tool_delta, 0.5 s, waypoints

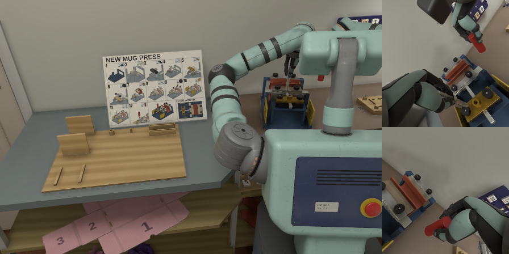R 517 474 1144, 0 100 0, 6 0 100, 17, tips 12 23 105, 17 54 105, 3 51 105. L 361 461 1071, -3 100 4, -7 3 -100, 1, tips 13 -31 104, 18 -46 105, 3 -44 105. Base. Camera 688, -2 54 84, 100 3 0

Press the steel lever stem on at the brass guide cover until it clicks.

R492499500500500501485t500509498i500495499m500495498 L518500518503499501499t502490496i499508496m500502499 B500500500
